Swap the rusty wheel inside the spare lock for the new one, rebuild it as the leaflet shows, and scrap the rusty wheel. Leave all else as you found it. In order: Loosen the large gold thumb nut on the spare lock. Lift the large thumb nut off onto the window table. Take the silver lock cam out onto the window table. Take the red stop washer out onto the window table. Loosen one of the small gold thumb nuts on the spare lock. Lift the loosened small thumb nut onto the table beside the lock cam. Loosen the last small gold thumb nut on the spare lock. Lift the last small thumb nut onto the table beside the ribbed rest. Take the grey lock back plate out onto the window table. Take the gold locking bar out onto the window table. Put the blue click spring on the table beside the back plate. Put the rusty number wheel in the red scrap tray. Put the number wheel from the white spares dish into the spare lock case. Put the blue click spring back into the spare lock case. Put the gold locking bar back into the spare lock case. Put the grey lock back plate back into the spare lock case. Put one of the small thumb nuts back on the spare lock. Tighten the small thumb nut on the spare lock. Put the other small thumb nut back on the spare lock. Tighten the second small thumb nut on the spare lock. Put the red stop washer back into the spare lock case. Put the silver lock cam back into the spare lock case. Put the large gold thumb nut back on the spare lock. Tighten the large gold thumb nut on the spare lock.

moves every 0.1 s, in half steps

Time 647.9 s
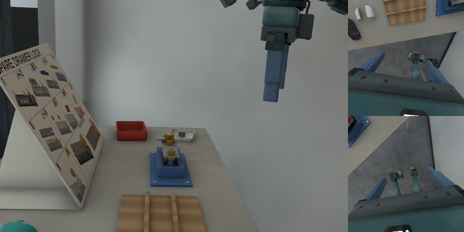C514 R569527515499600501533500594110e626483562 L541528408500600500533500595110e596468356

hold
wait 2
B503502504
B512506514
B525512527
B536519539
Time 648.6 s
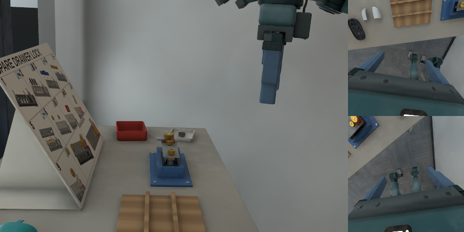C514 R558527508499600500527500596110e616483559 L537528399499600500527500596110e594468352

B545525549
B550528555
B553529559
B553530560
B551528557
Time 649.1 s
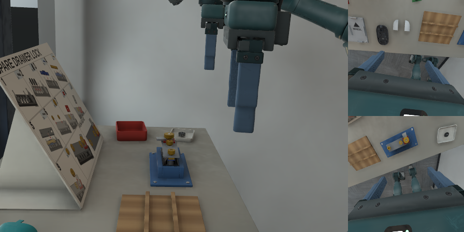C514 R517527474500600500506500600110e565483538 L520528364500600500506500600110e587468331

B545525551
B537520542
B527515531
B515508518
hold
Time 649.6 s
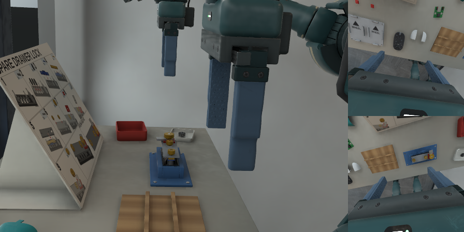C514 R498527452500600501494499600110e533483517 L514528342500600500494500600110e585468316

hold
hold
hold
hold
hold
hold
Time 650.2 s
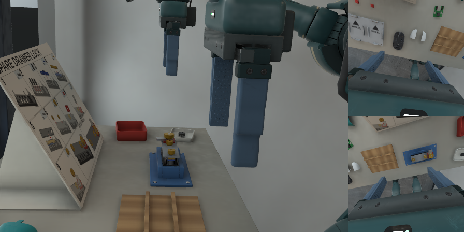C514 R499527452499600500494500600110e534483518 L515528343500600500494500600110e585468316

hold
R500500500500540500460
R500500500500578500460
R500500500500590500460
R500500500500594500460
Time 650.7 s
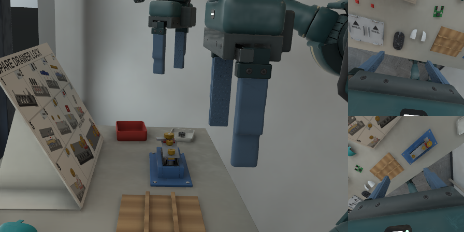C514 R499527452499600500547500588086e534482518 L515528343500600500494500600110e585468316

R500500500500594500460e507482499
R500500500500592500460
R502500499500592500464
R500500500500594500500
R500500500500594500500e509480498
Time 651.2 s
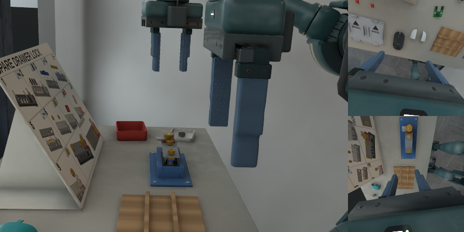C514 R499527452500600501598500519041e535478517 L515528343500600500494500600110e585468316

R500500500500586500500
R499506506500552500500
R499514511500522500500
R501526523500518500500
R501538533500528500500
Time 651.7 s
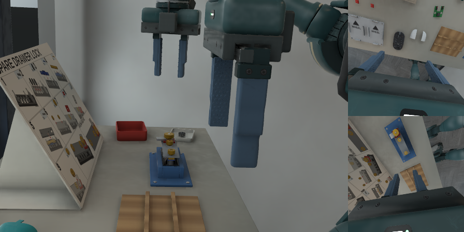C514 R499532456500600501598501479036e537476519 L515528343500600500494500600110e585468316

R501554546500534500500
R502566556500536500500
R502576563500536500500
R502578566500536500500e518530550
R502578566500536500500e520528546
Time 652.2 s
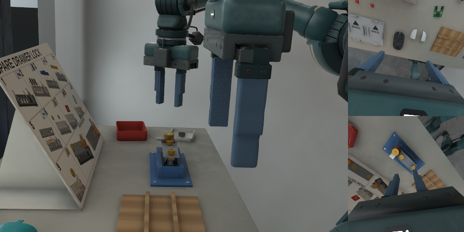C514 R499549470500600500587500450036e540484532 L515528343500600500494500600110e585468316

R502578563500536500500e520528543
R502570556500536500500
R503560547500536500500
R503550532500536500500
R501538517500536500500
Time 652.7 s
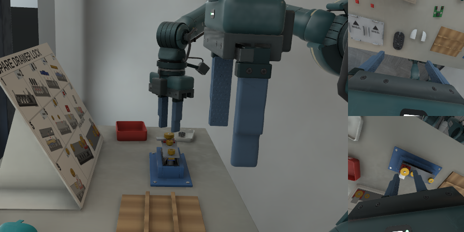C514 R500568484500600500562500421036e544491541 L515528343500600500494500600110e585468316

R499526508500536500500
R500518503500536500500
R500510500500534500500
R499506498500532500500
R500502500500520500500
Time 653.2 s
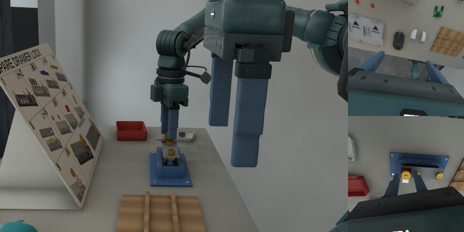C514 R500572485500600500534500406036e544493541 L515528343500600500494500600110e585468316

hold
hold
R500500500500500500500
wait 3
R500502500502500499464
R502502499
R502502499
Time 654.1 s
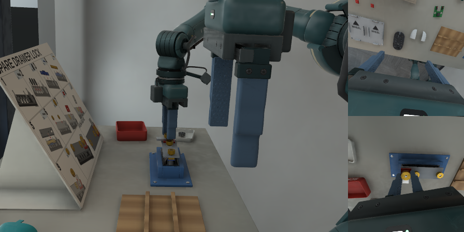C514 R500572485500600500532500405024e544493541 L515528343500600500494500600110e585468316

R500500500501494502500
R500500500500456500500
R500500500500416500500e501500502
R501500502500398500500
R501500502500394500500
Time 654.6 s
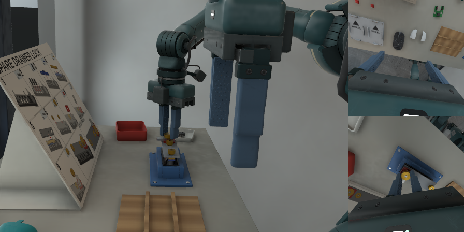C514 R500572485500600501581501442022e544493541 L515528343500600500494500600110e585468316

R500500500499394498500
R500500500499394498500e500500500
R500500500498394501500
R500500500498394501500
R500500500499394498500
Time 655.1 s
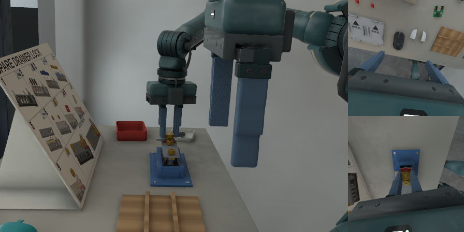C514 R500572485500600500593500537022e544495542 L515528343500600500494500600110e585468316

R500500500500396500500
R500500500500396500500e500500500
R500500500500394500500
R500500500500394500500
R500500500500394500500
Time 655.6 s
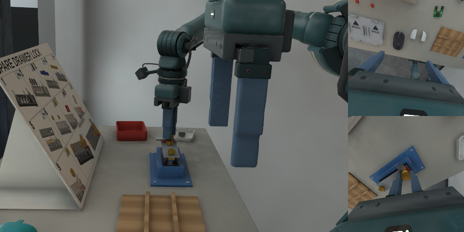C514 R500572485500600500519500598022e544497542 L515528343500600500494500600110e585468316

R500500500500394500500e497500497
R500500500500394500500
R500500500500394500500
R500500500500400500500
R500500500500438500500
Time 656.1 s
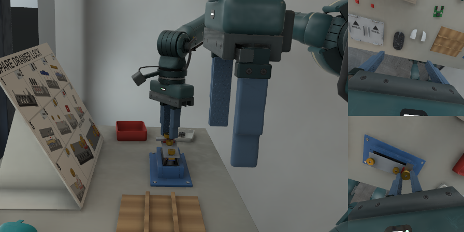C514 R500572485499600500432499574022e544498543 L515528343500600500494500600110e585468316

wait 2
R500502500500500500500
hold
R500502500500500500510
R500502500500500500508
hold
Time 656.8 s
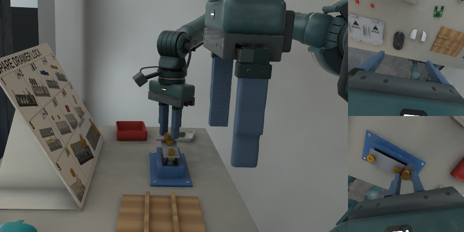C514 R500572485500600500430499571030e544498543 L515528343500600500494500600110e585468316

hold
R499498498500508500500
R499498498500546500500e499490496
R500500500500586500500
R500500500500604500500
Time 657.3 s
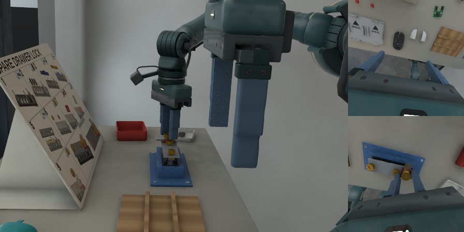C514 R500572485500600501457499590030e544497542 L515528343500600500494500600110e585469316

R500500500500608500500
R500500500500610500500e500494500
R500500500500610500500
R500500500500608500500
R501502502500608500500e500492497
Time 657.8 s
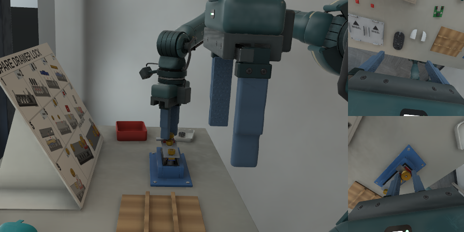C514 R500572485500600500555500584030e544497542 L515528343500600500494500600110e585468316

R500500500500608500500
R500498500500610500500
R500500500500610500500
R500500500500610500500e498490494
R500500500500608500500
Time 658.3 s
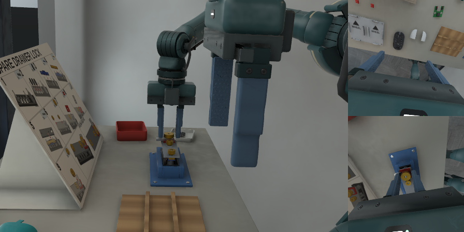C514 R500572485500600500600500496030e544494541 L515528343500600500494500600110e585468316

R500498500500608500500
R500500500500608500500
R500500500500608500500
R500500500500608500500e498490494
R500500500502608499500
